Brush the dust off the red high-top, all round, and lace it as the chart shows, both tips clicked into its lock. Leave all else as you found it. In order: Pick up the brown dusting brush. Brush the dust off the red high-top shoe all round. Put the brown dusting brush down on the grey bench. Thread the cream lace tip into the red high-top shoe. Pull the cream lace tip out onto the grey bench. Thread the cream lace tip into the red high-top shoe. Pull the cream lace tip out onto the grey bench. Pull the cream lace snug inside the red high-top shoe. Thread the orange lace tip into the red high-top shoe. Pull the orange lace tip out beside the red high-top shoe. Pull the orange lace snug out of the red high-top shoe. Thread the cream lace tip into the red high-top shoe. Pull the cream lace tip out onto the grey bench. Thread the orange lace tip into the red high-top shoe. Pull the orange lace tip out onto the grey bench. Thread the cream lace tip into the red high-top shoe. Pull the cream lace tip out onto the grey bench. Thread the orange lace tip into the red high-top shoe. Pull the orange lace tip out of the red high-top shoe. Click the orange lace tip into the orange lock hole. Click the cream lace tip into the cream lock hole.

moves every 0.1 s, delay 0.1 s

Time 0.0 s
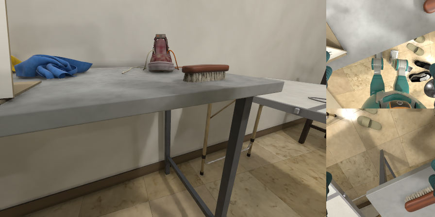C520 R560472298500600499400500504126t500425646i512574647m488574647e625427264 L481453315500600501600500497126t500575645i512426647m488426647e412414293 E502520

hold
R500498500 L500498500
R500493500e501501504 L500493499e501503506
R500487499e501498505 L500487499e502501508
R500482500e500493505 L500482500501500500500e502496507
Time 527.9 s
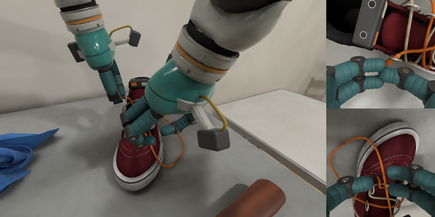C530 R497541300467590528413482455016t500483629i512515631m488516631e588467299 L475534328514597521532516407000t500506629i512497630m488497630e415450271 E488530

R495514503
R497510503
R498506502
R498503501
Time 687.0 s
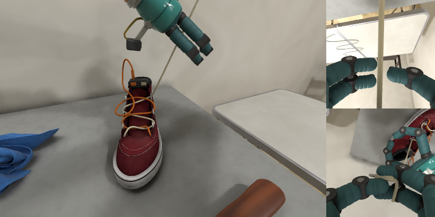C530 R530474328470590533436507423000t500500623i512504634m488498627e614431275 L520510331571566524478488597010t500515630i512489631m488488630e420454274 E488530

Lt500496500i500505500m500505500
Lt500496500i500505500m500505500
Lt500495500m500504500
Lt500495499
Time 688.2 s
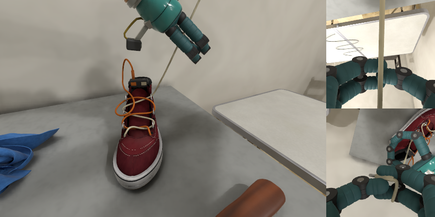C530 R531476328469589533437506422000t500500623i512504634m488498626e615431275 L520510331571566524478488597000t500504628i512499629m488499629e420454274 E488530

R521530502500495510500 L498498499500500501500t500503501
R522538502499494511500 L495495498t500501500
R518542502498496512500 L492493496i500500499m500500499
R511544502497499513500e513513488 L492492496t500494496i500507497m500507497
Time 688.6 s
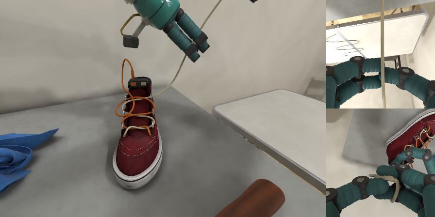C530 R539489329454584529443497418000t500500623i512504634m488498626e624438268 L519509331571566524478488597000t500506628i512496630m488496630e419453273 E488530

R505545501496501512500 L493494498t500487491i500512493m500512493
R498544500496502510500 L496496499t500485489i500514492m500514492
R492544499495502509500
R485542499495503507500 Lt500488491
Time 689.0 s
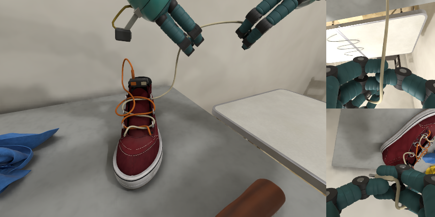C530 R540508329441577525443482420000t500500623i512504634m488498626e628444265 L516506330571566524478488597000t500503626i512500628m488500628e416451272 E488530

R478539499496504504500 Li500511493
R474534498496504502500
R474529498496503500500e482508523
R478524498496501497500
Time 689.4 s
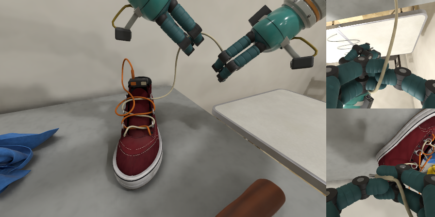C530 R530524328438575523440474424000t500500623i512504634m488498626e624452274 L516506330571566524478488597000t500503626i512501628m488501628e416451272 E488530

R482516500496499494500
R485514500495498492500 L500501499
R486512501495497492500
R488510500495497493500
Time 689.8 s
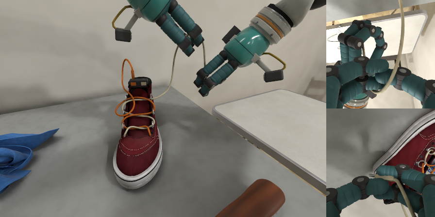C530 R523532328444581517439474425000t500500623i512504634m488498626e616454283 L516506329571566524478488597000t500503626i512501628m488501628e416452272 E488530

R491507500496498494500
R494504500498499496500
hold
R500501500
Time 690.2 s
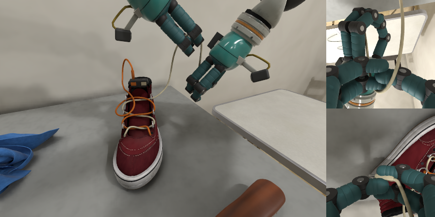C530 R519535328450586511440475424000t500500623i512504634m488498626e609455288 L516506329571566524478488597000t500503626i512501628m488501628e416451272 E488530

hold
hold
hold
hold
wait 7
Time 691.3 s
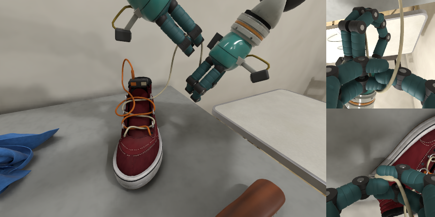C530 R519535328450586511439475424000t500500623i512503634m488498626e609455288 L516506329571566524478488597000t500503626i512501628m488501628e416451272 E488530

hold
hold
hold
hold
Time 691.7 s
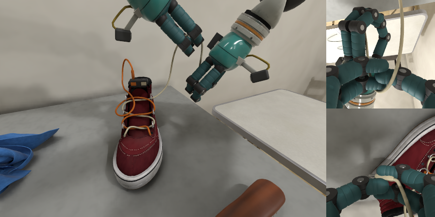C530 R519535328450586511439475424000t500500623i512504634m488498626e609455288 L516506329571566524478488597000t500503626i512501628m488501628e416451272 E488530

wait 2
Rt500507497i500485488m500494497
Rt500497502i500496492m500503501
Rt500485506i500509495m500515503
Rt500480508i500513496
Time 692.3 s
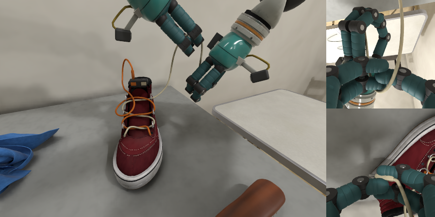C530 R519535328450586511439475424000t500500623i512504634m488498626e609455288 L516506329571566524478488597000t500503626i512501628m488501628e416451272 E488530

Rt500481508i500514497m500516504
Rt500490503m500512503
Rt500497499i500504500
Rt500500499m500504501
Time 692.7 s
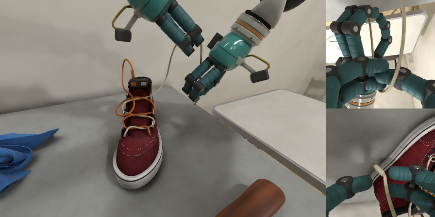C530 R519535328450586511439475424019t500481631i512518630m488515630e609455288 L516506329571566524478488597000t500503626i512501628m488501628e416451272 E488530

hold
hold
Ri500499501
hold
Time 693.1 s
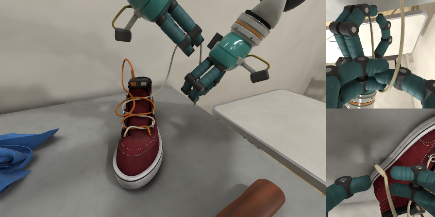C530 R519535328450586511439475424021t500481629i512519630m488518631e609455288 L516506329571566524478488597000t500503626i512501628m488501628e416451272 E488530

hold
hold
hold
hold
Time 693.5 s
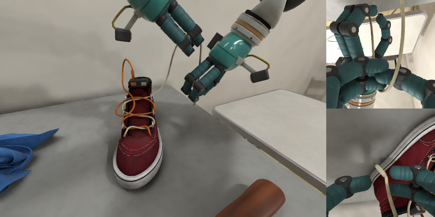C530 R519535328450586511439475424021t500481630i512518631m488518631e609455288 L516506329571566524478488597000t500503626i512501628m488501628e416451272 E488530

hold
hold
hold
hold
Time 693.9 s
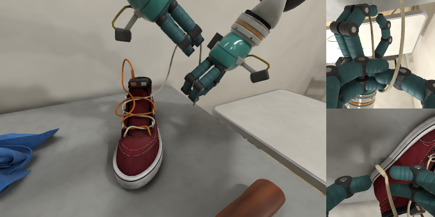C530 R519535328450586511439475424021t500481630i512518631m488518631e609455288 L516506329571566524478488597000t500503626i512501628m488501628e416451272 E488530

hold
hold
hold
hold
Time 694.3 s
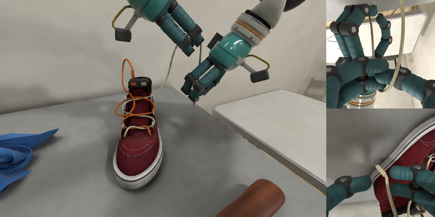C530 R519535328450586511439475424021t500481630i512518631m488518631e609455288 L516506329571566524478488597000t500503626i512501628m488501628e416451272 E488530

hold
hold
hold
hold
hold
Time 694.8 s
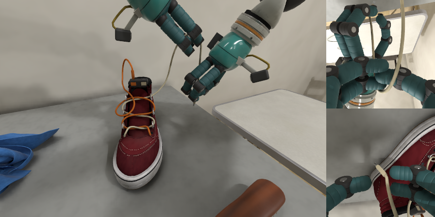C530 R519535328450586511439475424021t500481630i512518631m488518631e609455288 L516506329571566524478488597000t500503626i512501628m488501628e416451272 E488530

hold
hold
hold
hold
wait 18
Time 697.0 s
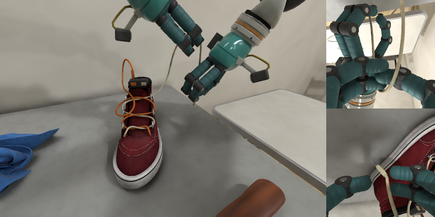C530 R519535328450586511439475424021t500481630i512518631m488518631e609455288 L516506329571566524478488597000t500503626i512501628m488501628e416451272 E488530

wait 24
R499501500502499503500t500501500i500499500m500499500
R499501499505498506500t500502499i500498499m500498499
R498502498508497509500t500500499i500499500m500499500
R497502498510497512500t500501500m500499500
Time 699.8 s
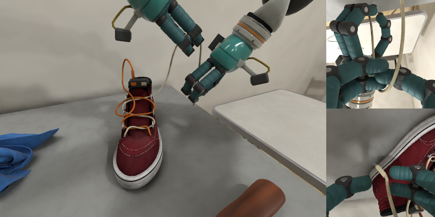C530 R519535328446583513442475423019t500481629i512518631m488518631e611456287 L516506329571566524478488597000t500503626i512501628m488501628e416451272 E488530

R498503498509497511500
R499502499507498508500t500500501
R499501500504499504500
hold
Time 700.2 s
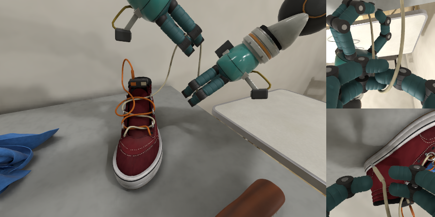C530 R518536328434573521448477418018t500482629i512517631m488517631e615460284 L516506329571566524478488597000t500503626i512501628m488501628e416452272 E488530

hold
hold
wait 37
R500499500t500502500i500497500m500498500
Rt500505500i500495500m500495500
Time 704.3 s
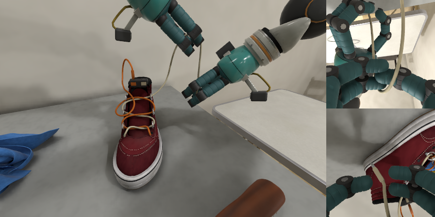C530 R518536328434572522449477417018t500482630i512517631m488517631e615460283 L516506329571566524478488597000t500503626i512501628m488501628e416451272 E488530

R499499500i500495500
Rt500504500i500495500m500495500
Rt500503500i500495500m500495500
Rt500503500i500495500m500495500
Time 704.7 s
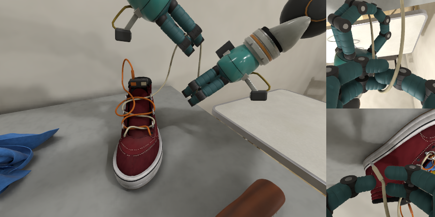C530 R517536328434572522449477417010t500486630i512513631m488513631e615460283 L516506329571566524478488597000t500503626i512501628m488501628e416451272 E488530

Rt500504500i500495500m500495500
Rt500504500i500495500m500495500
Rt500504500
Rt500501498i500498498m500499499
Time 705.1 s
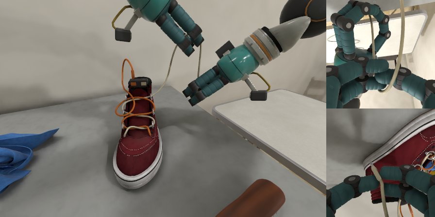C530 R517536328434572522449477417000t500490630i512507631m488506631e615460284 L516506329571566524478488597000t500503626i512501628m488501628e416451272 E488530

Rt500503497i500496497m500498498
Rt500506495i500494496m500497497
Rm500496497
Rt500506496i500493496m500496498
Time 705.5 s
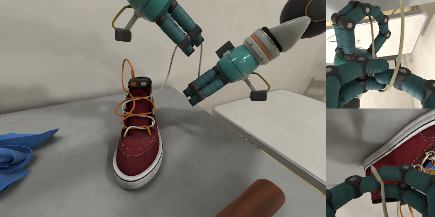C530 R517536328434572522449477417000t500492629i512506631m488504629e615460284 L516506329571566524478488597000t500503626i512501628m488501628e416451272 E488530

hold
Rt500505497
Rt500504498i500494497
Rt500501499i500498499m500499500
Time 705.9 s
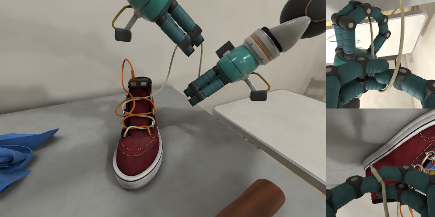C530 R517536328434572522449477417000t500493628i512506630m488502628e615460284 L516506329571566524478488597000t500503626i512501628m488501628e416451272 E488530

Rt500499500i500501500m500501500
Rt500498500i500502500m500503500
Rt500497500i500503500m500504500
Rt500496500i500504500m500505500
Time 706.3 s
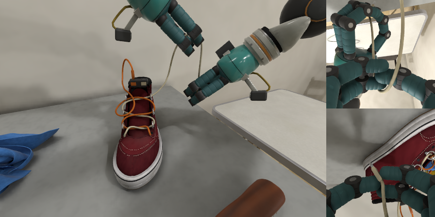C530 R517536328434572522449477417000t500491629i512508631m488503628e615460284 L516506329571566524478488597000t500503626i512501628m488501628e416451272 E488530

Rt500492500i500508499m500510501
Rt500495501i500506500m500509502
Rm500507502
hold
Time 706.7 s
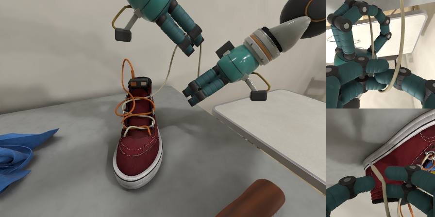C530 R517536328434572522449477417012t500484629i512514630m488511629e615460284 L516506329571566524478488597000t500503626i512501628m488501628e416451272 E488530

Rm500502501
hold
hold
R501500499
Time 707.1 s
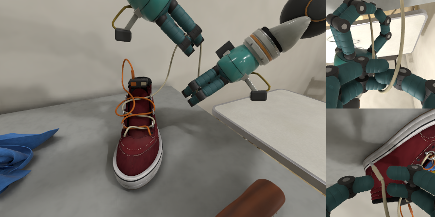C530 R517536328434572522449477417014t500484630i512515631m488515630e615460284 L516506329571566524478488597000t500503626i512501628m488501628e416451272 E488530

R502500499
R502500500
hold
hold
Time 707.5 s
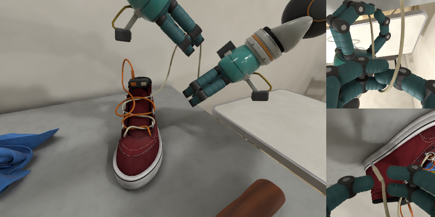C530 R518536327434572522449477417014t500484630i512515631m488515631e616460283 L516506329571566524478488597000t500503626i512501628m488501628e416451272 E488530

hold
hold
hold
hold
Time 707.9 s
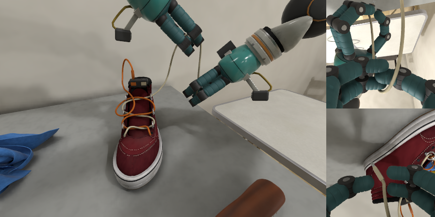C530 R518536327434572522449477417014t500484630i512515631m488515631e616460283 L516506329571566524478488597000t500503626i512501628m488501628e416451272 E488530

hold
hold
hold
hold
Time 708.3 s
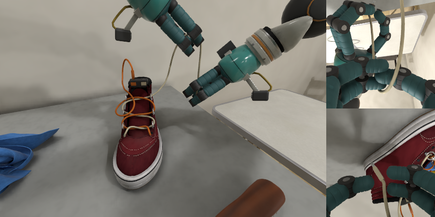C530 R518536327434572522449477417014t500484630i512515631m488515631e616460283 L516506329571566524478488597000t500503626i512501628m488501628e416451272 E488530

hold
hold
hold
hold
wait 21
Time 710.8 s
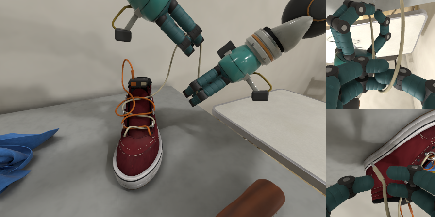C530 R518536327434572522449477417014t500484630i512515631m488515631e616460283 L516506329571566524478488597000t500503626i512501628m488501628e416451272 E488530

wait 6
Rt500501500i500499500m500499500
Rt500505500i500495500m500495500
Rt500505500
Rt500505500i500495500m500495500
Rt500504500i500495500m500495500
Rt500503500i500495500m500495500
